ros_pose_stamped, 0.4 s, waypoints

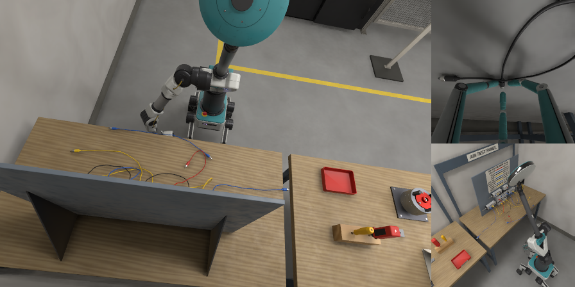R 410 -225 19, 56 27 -79, -2 95 31, 25, tips 0 -19 200, 17 10 200, -17 9 200. Base. Camera 1122 -72 1964, -45 7 -89, -10 99 13
pose: {position: {x: 0.4103, y: -0.2246, z: 0.0192}, orientation: {x: 0.037, y: 0.945, z: 0.153, w: 0.288}}
gripper: {position: 0.0255}
thumb: {thumb_x: 0.0000, thumb_y: -0.0192, thumb_z: 0.1999}
index: {index_x: 0.0166, index_y: 0.0096, index_z: 0.1999}
middle: {middle_x: -0.0167, middle_y: 0.0091, middle_z: 0.1997}
base: {forward: 0.0000, left: 0.0000, turn_left: 0.000}

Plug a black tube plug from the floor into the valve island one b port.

pose: {position: {x: 0.4123, y: -0.2244, z: 0.0312}, orientation: {x: 0.037, y: 0.945, z: 0.152, w: 0.288}}
gripper: {position: 0.0260}
thumb: {thumb_x: 0.0000, thumb_y: -0.0196, thumb_z: 0.2000}
index: {index_x: 0.0170, index_y: 0.0095, index_z: 0.1998}
middle: {middle_x: -0.0169, middle_y: 0.0096, middle_z: 0.1996}
base: {forward: 0.0006, left: 0.0003, turn_left: 0.000}
